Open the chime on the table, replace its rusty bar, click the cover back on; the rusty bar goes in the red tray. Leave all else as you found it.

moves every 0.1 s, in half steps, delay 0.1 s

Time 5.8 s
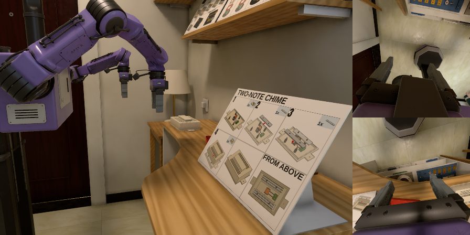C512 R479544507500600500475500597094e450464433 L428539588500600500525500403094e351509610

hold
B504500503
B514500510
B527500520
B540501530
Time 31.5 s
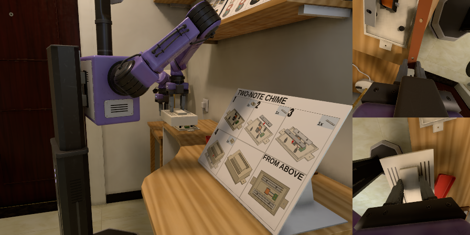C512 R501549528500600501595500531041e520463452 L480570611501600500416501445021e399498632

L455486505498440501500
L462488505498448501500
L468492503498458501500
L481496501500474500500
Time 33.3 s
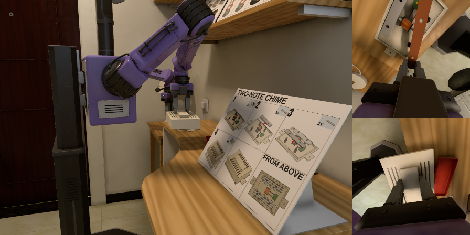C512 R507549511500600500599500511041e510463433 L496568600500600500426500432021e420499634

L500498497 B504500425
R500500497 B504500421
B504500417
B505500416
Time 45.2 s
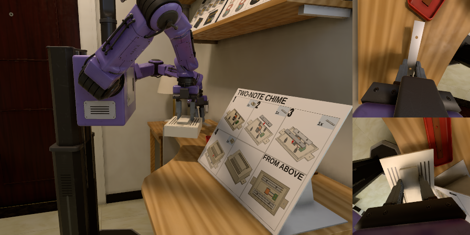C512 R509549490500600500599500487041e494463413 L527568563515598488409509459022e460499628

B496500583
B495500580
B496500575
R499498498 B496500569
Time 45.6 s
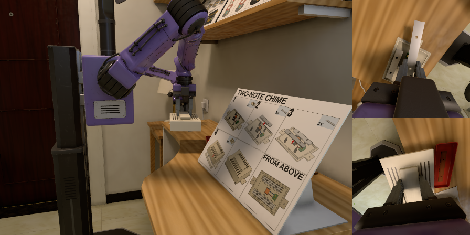C512 R507549510500600500600500510041e509463432 L508568586517598491421509439022e428499634

B497500563
L502500499 B497500555
R500498497 B498500547
B498500538
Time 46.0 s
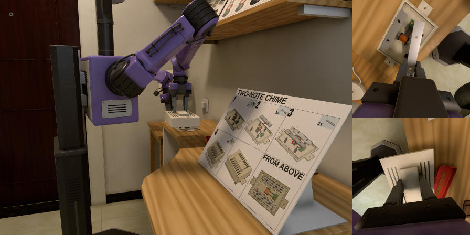C512 R503549525500600500596500527041e518463448 L490568600519598495433509426022e404499633

B498500528
L502500496 B498500518
R500500497
hold
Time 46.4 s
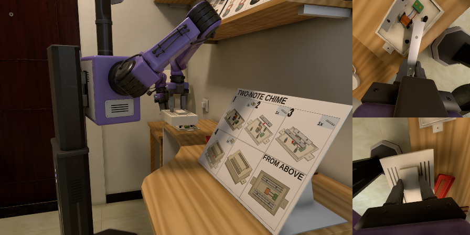C512 R501549529500600500595500532041e520463453 L485568602519598496437509423022e396499631

L502498499500502500500
hold
L500498500
hold
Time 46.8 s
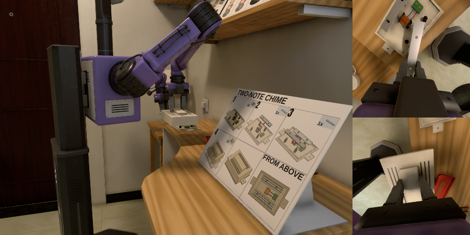C512 R501549529500600501595500532041e520463453 L485568602519598495436509424022e396499631

hold
hold
L511500495500510500500
L521502492500522500500
L538506485500538500500
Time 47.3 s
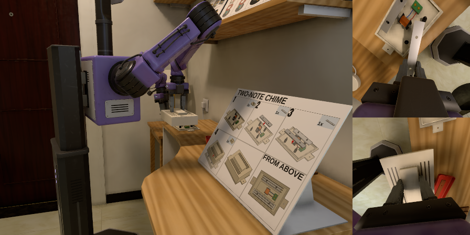C512 R501549529500600501595500532041e520463453 L486568601518598495433509427022e398498631

L549508480500550500500
L554512476500558500500
L555512478500560500500
L549518480500552500500e557514494
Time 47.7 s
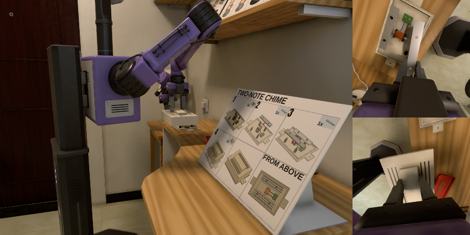C512 R501549529500600501595500532041e520463453 L496570598515598489412508454022e409498631

L542522483499542498500
L526518489499526498500
hold
hold
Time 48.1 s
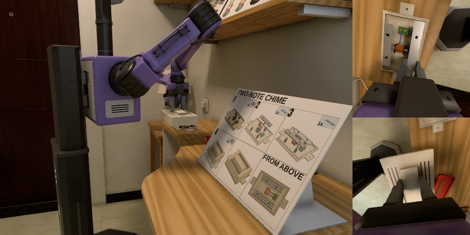C512 R501549529500600501595500532041e520463453 L500573596513598486406508467022e415500630

hold
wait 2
L502500499
hold
L502502499
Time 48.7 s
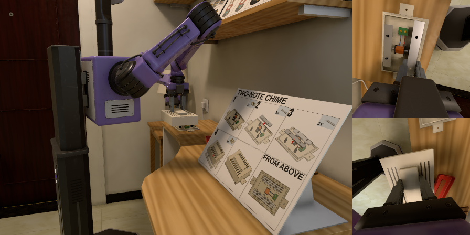C512 R501549529500600501595500532041e520463453 L500573596513598486406508467022e415500630

L502506499
L502514499
L500520500
L500524500
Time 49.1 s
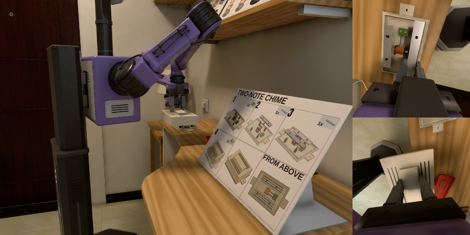C512 R501549529500600501595500532041e520463453 L501574596513598486406508467022e416501630

L498524501
L500518500
hold
L500502500
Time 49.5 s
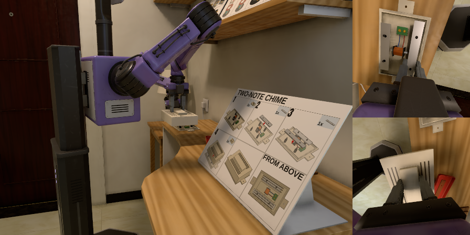C512 R501549529500600501595500532041e520463453 L501578596513598486406508467022e416502630

hold
hold
L500500500500498500511
hold
hold
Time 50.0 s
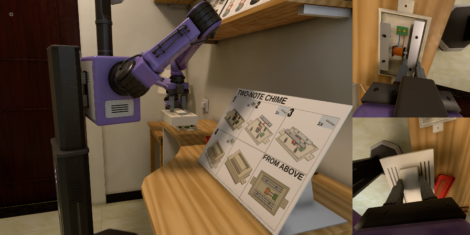C512 R501549529500600501595500532041e520463453 L501578596513598487406508467033e416502630

L500500500
R501498512
R504498534
R509498565 L500488500
